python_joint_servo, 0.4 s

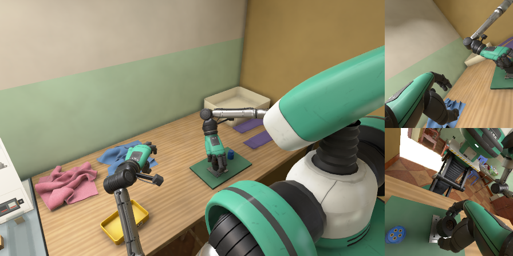R joints 87 19 -90 61 114 -101 -120, 486 -79 848, 0 -2 -100, -96 29 -1, 56, tips 16 11 125, 24 82 125, 6 82 125, -10 40 59, -22 41 53. L joints 15 31 7 117 72 -59 -31, 534 201 969, 43 -38 -82, -61 55 -58, 53, tips 15 -13 124, 23 -81 125, 6 -81 126, -10 -40 66, -22 -39 59. Torso joints 233. Base. Camera -84 403 1530, 71 -44 -55, -54 -84 -2
right.servo_j([1.518, 0.330, -1.576, 1.059, 1.986, -1.767, -2.088])
right.gripper.move(0.056)
right.move_thumb(0.016, 0.011, 0.125)
right.move_index(0.024, 0.082, 0.125)
right.move_middle(0.006, 0.082, 0.125)
right.move_ring(-0.010, 0.040, 0.059)
right.move_little(-0.022, 0.041, 0.053)
left.servo_j([0.265, 0.548, 0.117, 2.038, 1.259, -1.033, -0.541])
left.gripper.move(0.053)
left.move_thumb(0.015, -0.013, 0.124)
left.move_index(0.023, -0.081, 0.125)
left.move_middle(0.006, -0.081, 0.126)
left.move_ring(-0.010, -0.040, 0.066)
left.move_little(-0.022, -0.039, 0.059)
torso.move(0.233)
base.move(0.000, 0.000, 0.000)

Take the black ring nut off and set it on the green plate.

right.servo_j([1.420, 0.653, -1.465, 1.436, 1.977, -1.281, -1.329])
right.gripper.move(0.057)
right.move_thumb(0.015, 0.011, 0.125)
right.move_index(0.024, 0.083, 0.125)
right.move_ring(-0.010, 0.040, 0.064)
right.move_little(-0.021, 0.040, 0.058)
left.servo_j([0.265, 0.548, 0.117, 2.039, 1.258, -1.033, -0.540])
left.move_middle(0.006, -0.081, 0.125)
left.move_ring(-0.010, -0.040, 0.065)
left.move_little(-0.021, -0.039, 0.059)
